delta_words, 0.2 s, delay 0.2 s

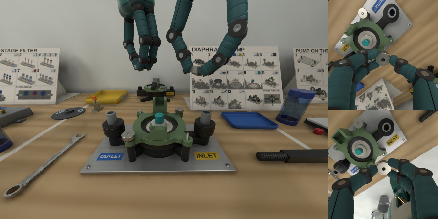R 55 8 188, -1 100 0, 82 1 -57, 16, tips 0 -18 145, 12 16 147, -12 14 146. L -55 10 277, 1 100 0, -67 1 75, 16, tips 0 18 145, 12 -15 146, -12 -14 146. Base. Head 0 25. Camera 216, 0 42 91, 100 0 0

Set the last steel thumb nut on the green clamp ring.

R left 10 down 83 near 9 ccw 1 tipright 1 close 14t500508498i500493498m500495498 L left 19 down 81 away 21 ccw 1 tipleft 1 close 15t500491497i500507497m500505498 E501500
